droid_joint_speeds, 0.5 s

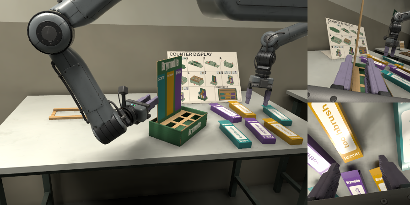R joints 57 55 -92 97 -63 -14 -40, 376 -300 86, -9 9 -99, -23 -97 -7, 74. L joints -6 59 -86 92 69 44 -129, 229 235 167, 70 -70 13, -71 -71 1, 26. Torso joints 579. Base. Camera -641 396 481, 92 -18 -34, -18 -98 3

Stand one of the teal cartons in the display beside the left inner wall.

[-0.02, 0.28, -0.07, -0.18, 0.24, 0.00, -0.82, 0.21, 0.00, 0.00, 0.00, 0.00, 0.00, 0.00, 0.00, 0.72, 0.000, 0.000, 0.000, 0.000]
